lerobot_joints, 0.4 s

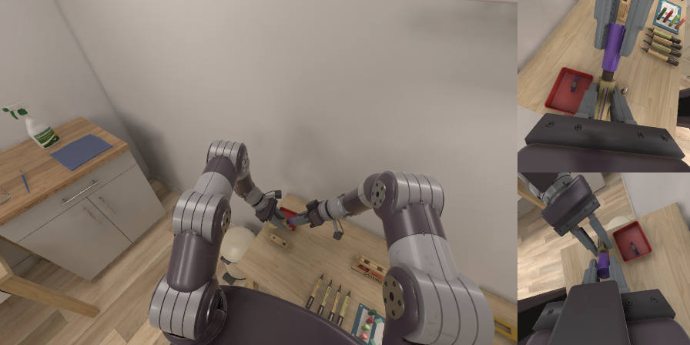R joints -11 39 29 87 70 42 -117, 461 31 141, 0 64 -77, 92 -30 -26, 22. L joints 8 53 23 87 66 50 23, 460 87 85, 0 -71 -71, -100 -1 1, 27. Torso joints 808. Base. Camera 19 29 845, 64 23 -73, 34 -94 0
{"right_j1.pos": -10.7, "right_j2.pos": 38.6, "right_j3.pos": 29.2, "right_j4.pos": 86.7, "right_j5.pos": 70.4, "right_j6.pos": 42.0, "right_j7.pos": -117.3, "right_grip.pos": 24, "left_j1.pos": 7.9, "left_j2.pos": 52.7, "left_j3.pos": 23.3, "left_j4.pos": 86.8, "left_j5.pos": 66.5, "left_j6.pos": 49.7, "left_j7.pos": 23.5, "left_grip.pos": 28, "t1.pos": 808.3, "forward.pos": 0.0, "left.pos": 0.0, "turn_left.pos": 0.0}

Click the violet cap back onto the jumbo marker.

{"right_j1.pos": -11.2, "right_j2.pos": 38.1, "right_j3.pos": 31.8, "right_j4.pos": 84.6, "right_j5.pos": 70.7, "right_j6.pos": 41.7, "right_j7.pos": -129.7, "right_grip.pos": 0, "left_j1.pos": 7.9, "left_j2.pos": 52.6, "left_j3.pos": 23.3, "left_j4.pos": 86.8, "left_j5.pos": 66.5, "left_j6.pos": 49.7, "left_j7.pos": 23.4, "left_grip.pos": 0, "t1.pos": 808.3, "forward.pos": 0.1, "left.pos": 0.0, "turn_left.pos": 0.0}
